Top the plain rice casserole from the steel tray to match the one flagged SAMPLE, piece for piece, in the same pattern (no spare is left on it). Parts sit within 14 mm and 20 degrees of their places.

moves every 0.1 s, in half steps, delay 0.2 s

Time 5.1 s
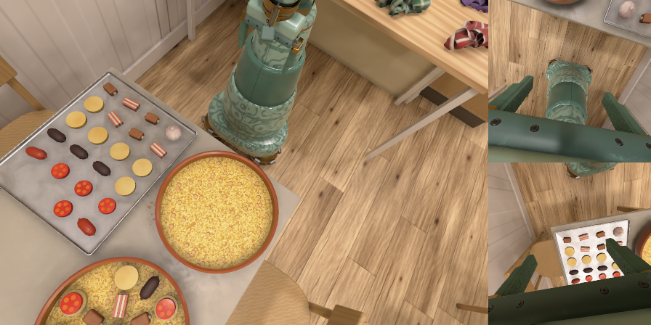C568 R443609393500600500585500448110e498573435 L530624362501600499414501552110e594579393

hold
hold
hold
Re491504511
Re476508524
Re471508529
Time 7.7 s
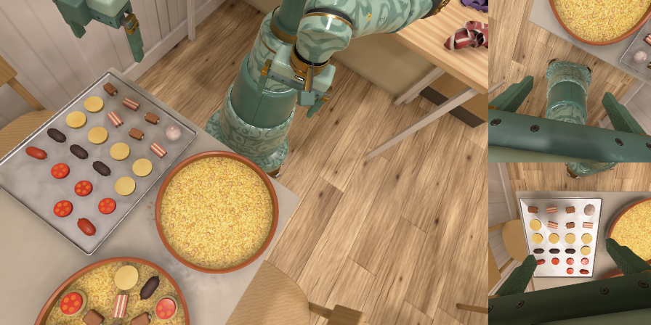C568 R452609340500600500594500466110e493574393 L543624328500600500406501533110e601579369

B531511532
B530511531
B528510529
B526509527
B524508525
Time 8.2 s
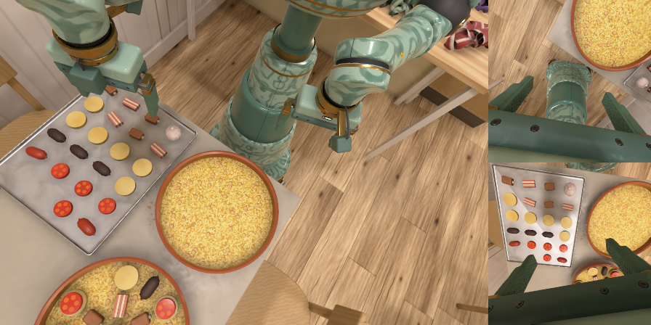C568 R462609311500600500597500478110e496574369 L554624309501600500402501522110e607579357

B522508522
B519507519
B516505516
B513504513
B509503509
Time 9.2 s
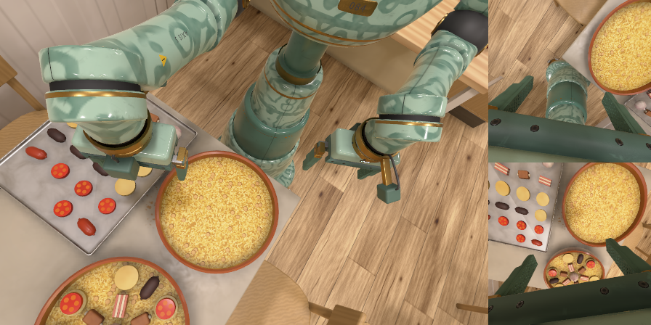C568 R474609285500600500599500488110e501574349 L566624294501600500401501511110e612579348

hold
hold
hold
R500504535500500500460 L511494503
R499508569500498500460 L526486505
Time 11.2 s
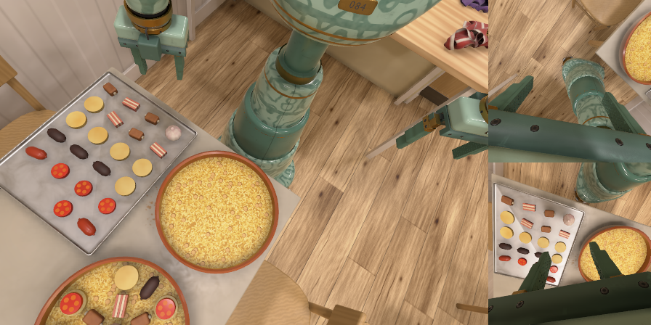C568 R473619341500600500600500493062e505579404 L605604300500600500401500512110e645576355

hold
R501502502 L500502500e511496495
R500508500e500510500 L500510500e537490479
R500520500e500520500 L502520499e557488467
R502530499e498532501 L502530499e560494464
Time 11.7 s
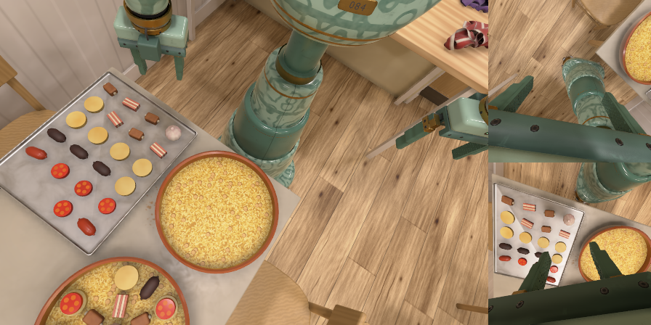C568 R473619341500600500600500493062e505579404 L605604300500600500401500512110e645576354

R500538500e500538500 L500538500e553502466
R500546500e506542498 L498546501e542510471
R500552500e512542497 L500552500e533514478
R500548500e508542498 L500548500e526518482
R500542500e502540499 L500540500e522522481
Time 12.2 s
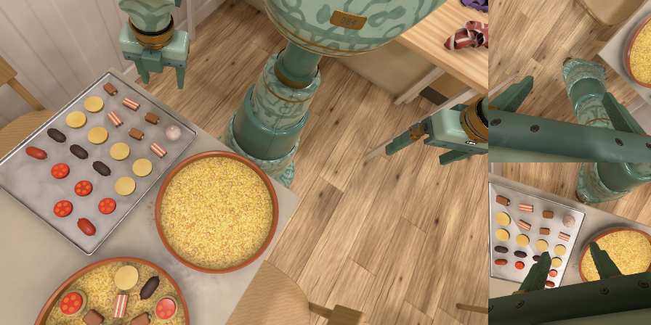C568 R474629341500600500600500493062e507589403 L605615300500600500401501512110e660576345

R500540500e500542500 L501540502e518524482
R501542502e500542500 L501542502e516526485
R501544502e502542499 L500544500e514528485
R500544500e502542499 L500544500e512528484
R500542500e500542500 L500540500e512528484
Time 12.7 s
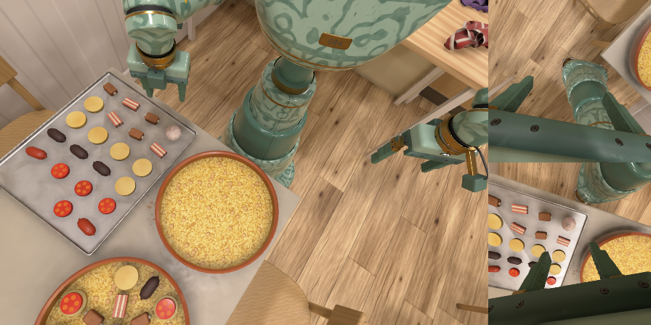C568 R474641341500600500600500493062e507600403 L605627300500600500401500512110e664583340

R500542500e500542500 L500540500e511528486
R500544500e500542500 L500544500e509530487
R500544500e496542501 L500544500e509530487
R501542502e493540504 L500542500e509530487
R499542502e493540504 L500542500e509530487
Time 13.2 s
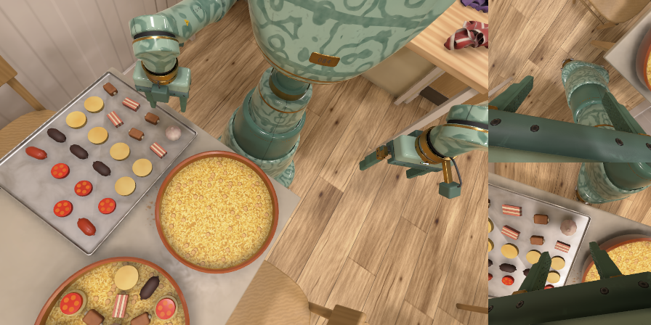C568 R474653341500600500600500493062e507611403 L605639300500600500401500512110e667591337

R498540501e496542501 L501540502e509530487
R500540500e498542501 L500540500e508530485
R500542500e502542499 L500544500e508530485
R500544500e502540499 L500542500e508530485
R500542500e504540499 L501540502e508528485
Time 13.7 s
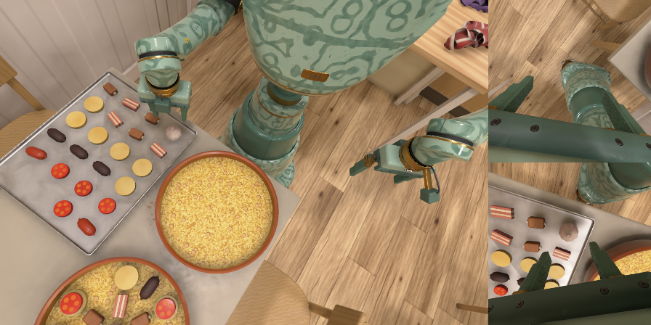C568 R474664341500600500600500493062e506622404 L605650300500600500401500512110e669599333

R500538500e500540500 L500536500e508526483
R500530500e492540502 L500530500e509524481
R500518500e492528502 L500518500e507512481
Re496512501 Le505500488
hold
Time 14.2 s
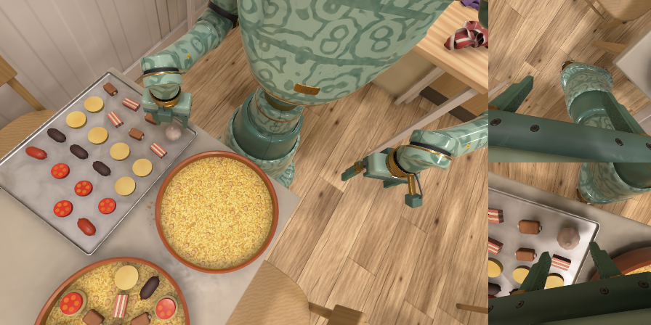C568 R474674341500600500600500493062e505632404 L605659300500600500401500512110e672605328

hold
R500502500
R500502500 L500502500
R500504500
R499526502e504500505
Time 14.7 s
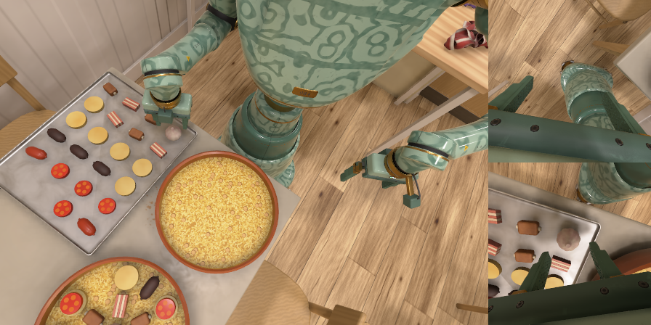C568 R474674341500600500600500493062e505632404 L605660300500600500401500512110e672604328

R497552503e500498508
R496558501e498496509
R498550501498500499500e496496507
R500538500e496498507
R500528500e497500505
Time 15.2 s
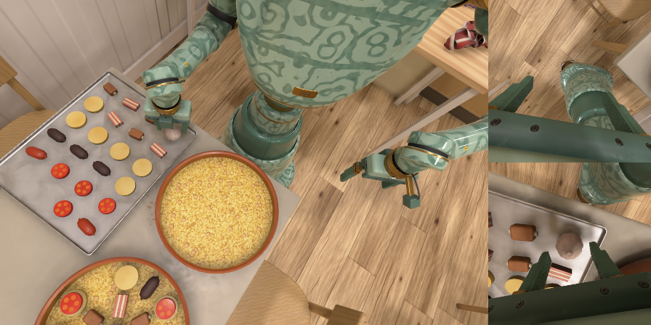C568 R473684341500600501600500493062e505632405 L605660300500600500401500512110e672604328

R500514500e499500502
hold
hold
R500500500500500500481
hold
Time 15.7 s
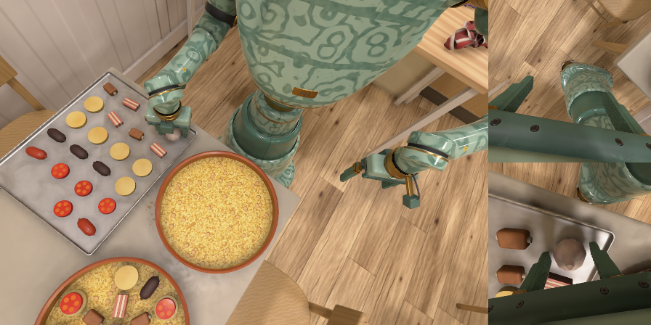C568 R473689341500600500600500493062e505632406 L605660300500600500401500512110e672605328

hold
hold
R500498500
R500484500
R502464499
R510440485e463500501
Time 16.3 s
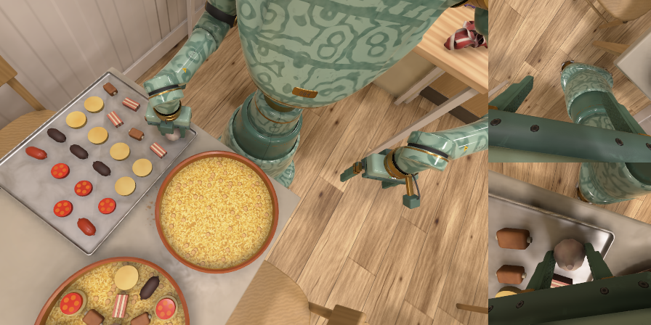C568 R473689341500600500600500493047e505632406 L605660300500600500401500512110e672605328

R521426465e442506486
R535430442e432514460
R545446424e435520434
R550460414e444520414
R553470411e455516405
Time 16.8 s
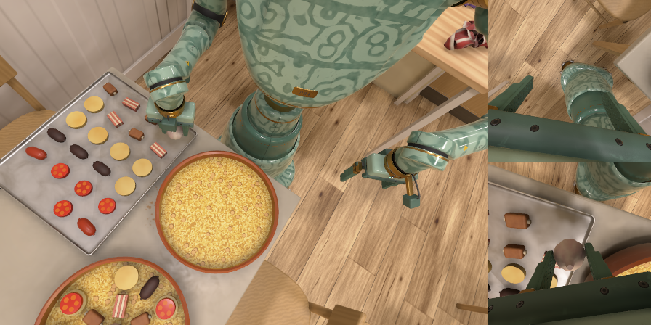C568 R479673332500600500600500493047e491634399 L605660300500600500401500512110e672605328

R555478409e473510400
R557482408
R556488406
R558494406498498501500
R558500408e549496411
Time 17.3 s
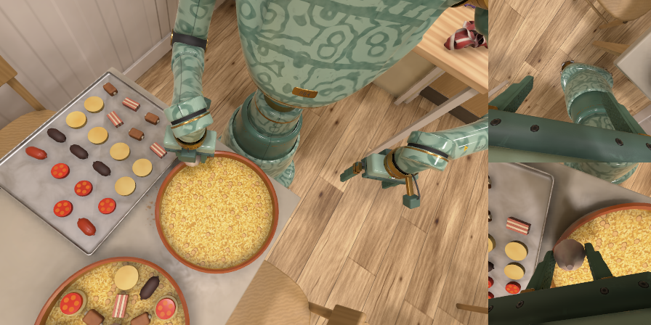C568 R491667311500600500600500493047e484636378 L605660300500600500401500512110e672604328

R557508410e562492419
R548520421
R538530439
R523522464
R511508486
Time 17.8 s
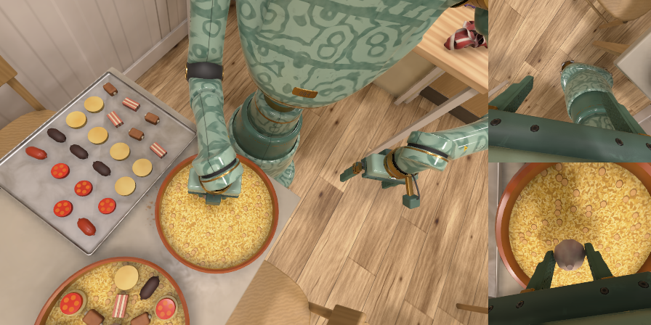C568 R506670286500600501600500493047e501634354 L605660300500600500401500512110e672605328

hold
R498500501500500500500
R500502500
R502516501
R504532501
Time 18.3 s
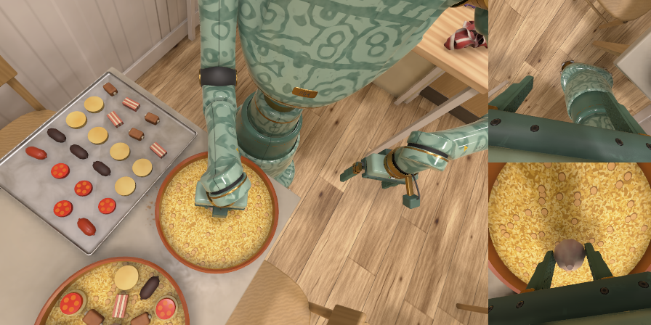C568 R508672284500600500600500494047e503634353 L605660300500600500401500512110e672605328

R502536501e510500507
R501528502500500500500e497502505
R499516502e497502503
hold
hold
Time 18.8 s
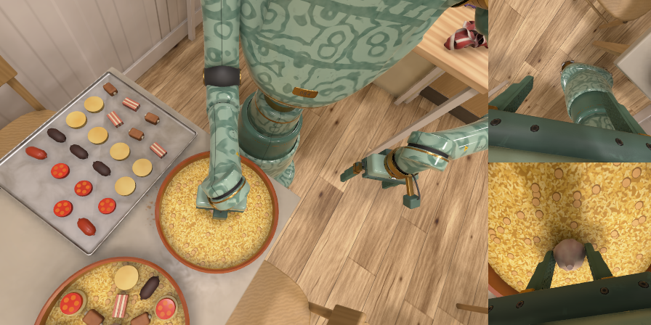C568 R508679284500600500600500494047e505634355 L605660300500600500401500512110e672605328

hold
R500498500500500500520
hold
hold
hold
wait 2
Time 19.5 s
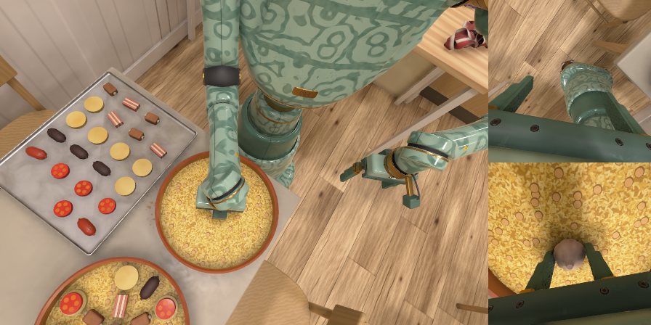C568 R508680284500600500600500494067e506634355 L605660300500600500401500512110e672605328

R500492500
R500474500
R501458502
R501452502
R489446505500498500500e448496486
R467436516502492499500e409494487
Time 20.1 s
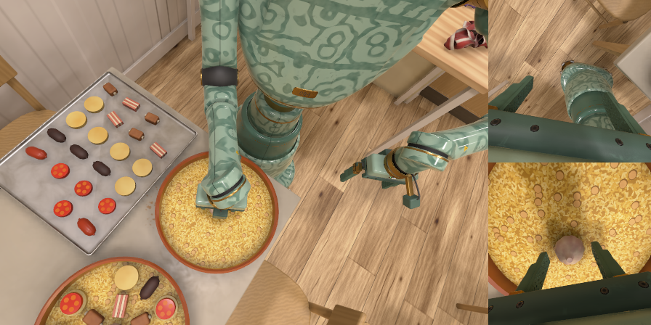C568 R508674284500600500600500494067e502634354 L605660300500600500401500512110e672605328

R442442530502488499500e387490500
R422462540501488498500e394492521
R410486547502488499500e417496543
R406504550502486499500e442500557
R406514550502486499500e462502563
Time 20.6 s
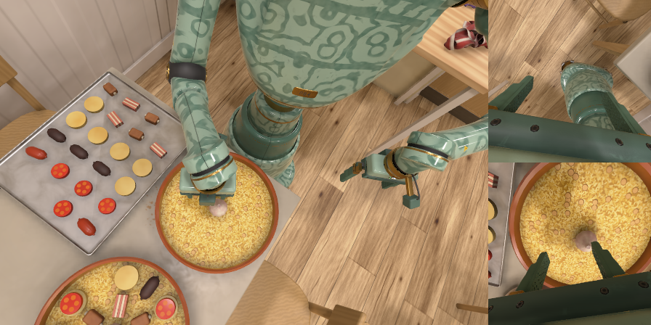C568 R495661290500600500600500501067e479633357 L605660300500600500401500512110e672605328

R406522550500486500500e477504563
R410530549500488500500e489504562
R412538549501488502500e500504556
R415546546501488502500e510504547
R421556542501486502500e516506541
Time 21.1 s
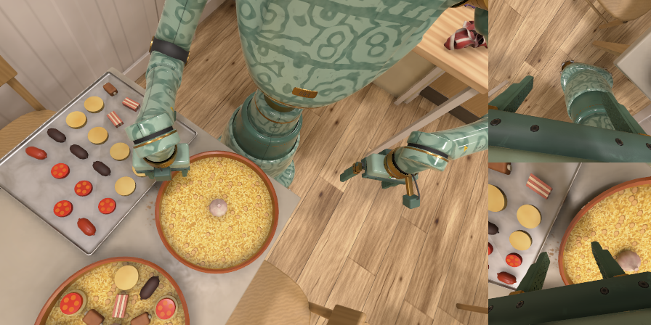C568 R471666303501600500599499514067e474634373 L605660300500600500401500512110e672604328

R432564537501486502500e529508527
R452568527500488500500e550514506
R473556516500490500500e552512493
R492530507e533506492
hold
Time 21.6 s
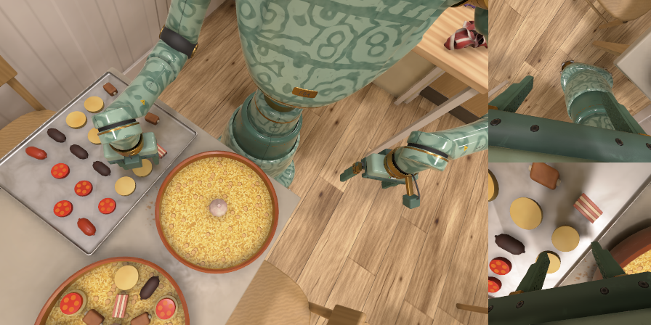C568 R454681313501600500597499526067e482636378 L605660300500600500401500512110e672605328

R500500500
hold
R500506500
R501522498501500502500
R501532498
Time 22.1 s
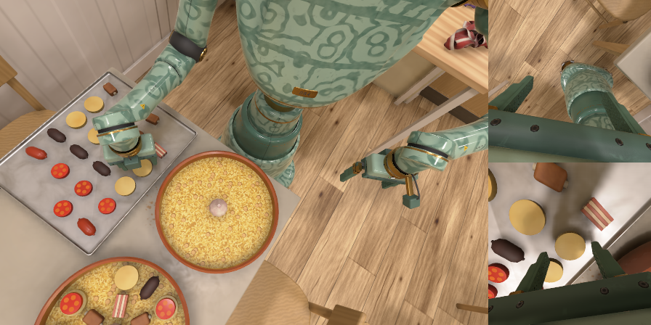C568 R453684313500600500596499527067e484636378 L605660300500600500401500512110e672604328

R501528498
R502518499
R500508500
hold
R501500502498500501500
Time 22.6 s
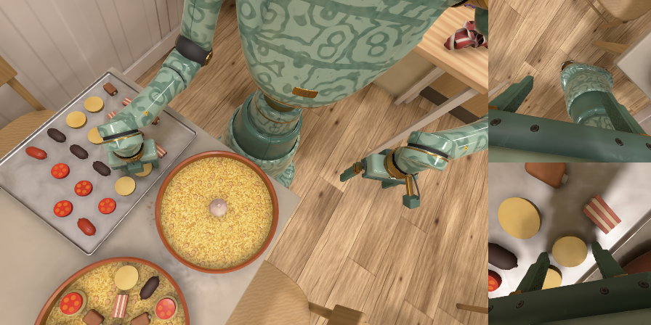C568 R454690312500600501596500527067e488637376 L605660300500600500401500512110e672604328

hold
hold
R500498500500500500481
hold
hold
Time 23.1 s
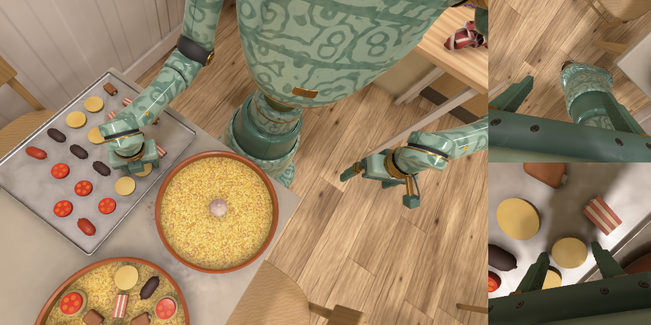C568 R454690313500600500596501527067e489637376 L605660300500600500401500512110e672604328

R500500500
R500494500
R500480500
R506458498500494500500e472496510
R521430492500480500500e448492515
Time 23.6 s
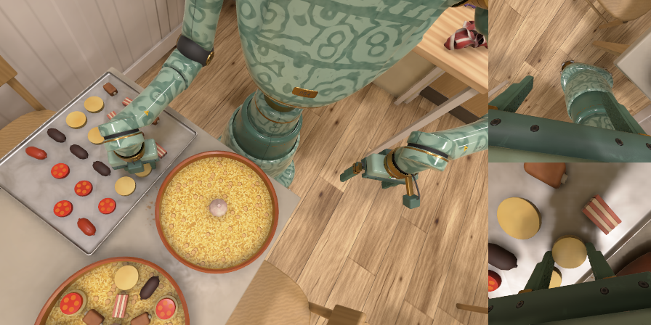C568 R454688312500600500596501527051e488637376 L605660300500600500401500512110e672604328

R543416483500468500500e438488508
R569424472500464500500e445486491
R586444466502464499500
R597464461502464499500
R596488464499464498500
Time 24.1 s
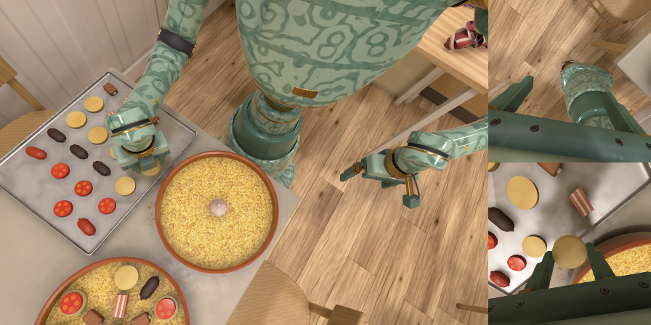C568 R467671307499600500586501551051e475634376 L605660300500600500401500512110e672604328

R580514468499464498500e523506470
R556524479499470498500
R528514488499484498500
hold
hold
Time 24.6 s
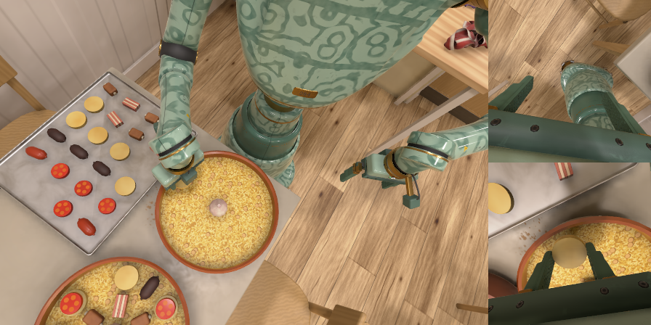C568 R484672300499600500570501571051e479635370 L605660300500600500401500512110e672605328

R501500502
hold
R500502500
R500518500
R501538502
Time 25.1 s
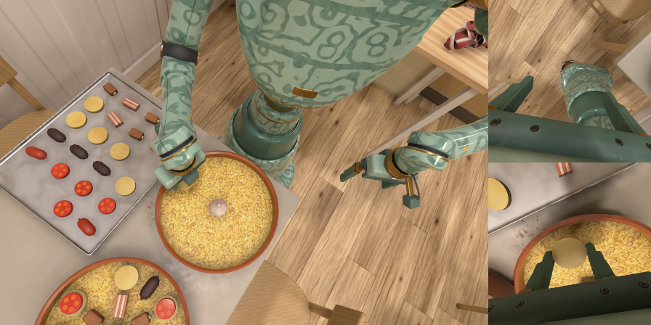C568 R485673300500600500570500571051e479635370 L605660300500600500401500512110e672605328

R501542502
R501532502
R501516502500500500500
hold
hold
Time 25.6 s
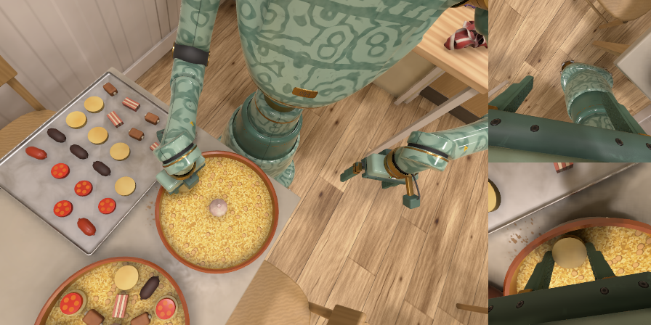C568 R485681300500600500570500571051e486637371 L605660300500600500401500512110e672605328

R500500500500500500516
hold
hold
hold
R498490501
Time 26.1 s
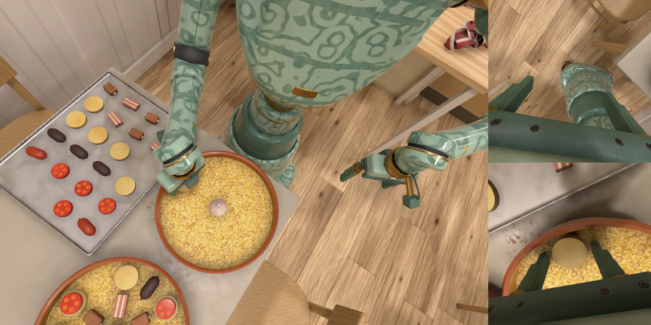C568 R485681300500600500570500571067e486637371 L605660300500600500401500512110e672605328

R498468501
R483454507e452490500
R449456525
R418470541
R402490550
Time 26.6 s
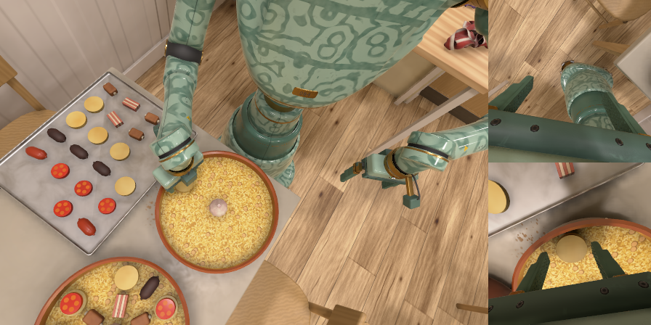C568 R482674301500600500570500572067e481636371 L606660300500600500401500512110e672605328

R398506551
R398518551e503500539
R398524549e528508523
R398532551501500502500e540512507
R408538548e541512492
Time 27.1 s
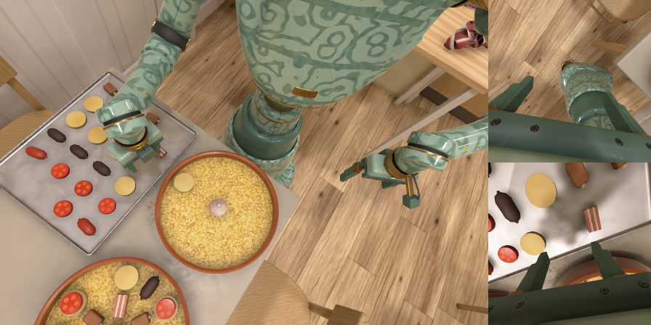C568 R456674314501600500570500572067e473633382 L605660300500600500401500512110e672605328

R424546539e540510480
R448542528e525506480
R477524513
R495506504
hold
